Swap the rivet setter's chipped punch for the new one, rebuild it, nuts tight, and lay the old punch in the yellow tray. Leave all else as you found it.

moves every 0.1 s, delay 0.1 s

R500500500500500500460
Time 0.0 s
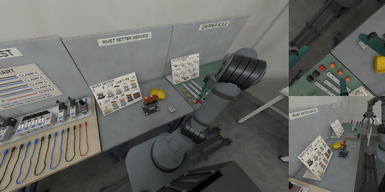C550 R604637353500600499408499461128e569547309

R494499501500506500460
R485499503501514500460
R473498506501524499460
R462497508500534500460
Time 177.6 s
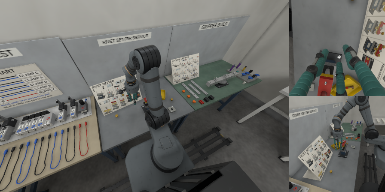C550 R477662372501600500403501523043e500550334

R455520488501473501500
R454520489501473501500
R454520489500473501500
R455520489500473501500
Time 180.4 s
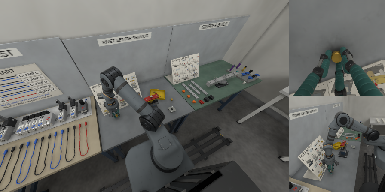C550 R434705361500600500431499427026e458579344

hold
hold
hold
hold
R500491500
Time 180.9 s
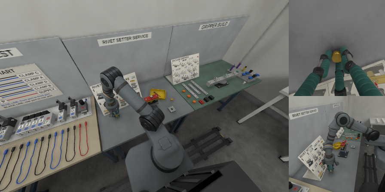C550 R434705361500600500431499427025e458579344

R500481500
R500472500
R502467500500498499500
R513466503500487499500
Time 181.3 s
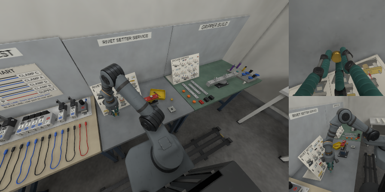C550 R434696361499600500432499427025e461574342

R525468506500476499500
R536471509500470500500
R542474511500467499500
R545475512500465499500
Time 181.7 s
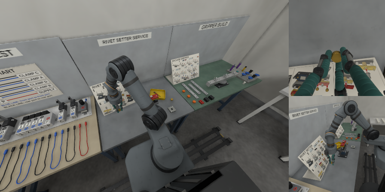C550 R444683364499600501457500410025e473563340

R545475512499465499500
R545475511499466499500
R545475512500466499500
R546475512500465499500
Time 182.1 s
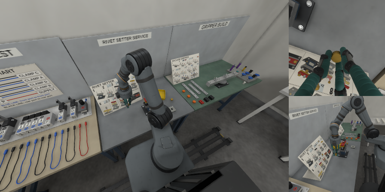C550 R463672369499600500509500400025e492555339

R546475512500465499500
R545475512500466499500
R545475512500466499500
R544476512500466499500
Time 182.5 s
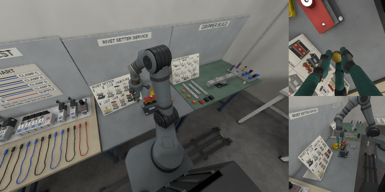C550 R486659374499600500563501422025e510550335

R541479511500467499500
R530492509500473499500
R518505506500479499500
R507507503501488499500
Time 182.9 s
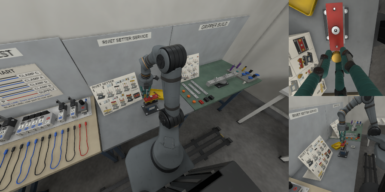C550 R501653378499600500590501457025e522548332

R501503501
hold
hold
R500506500
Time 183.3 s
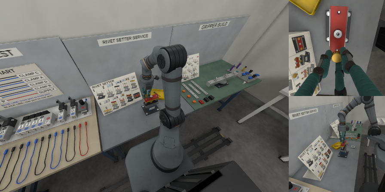C550 R503655379500600500593500464025e523549333

R500511500
R500511500
R500508500
R501507500
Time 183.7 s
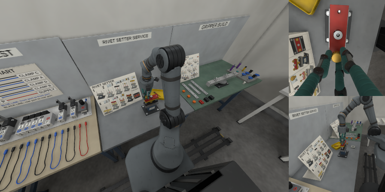C550 R503659379500600500593500464025e523550335

R500506500
R500503500
hold
hold
R500502500500525500500
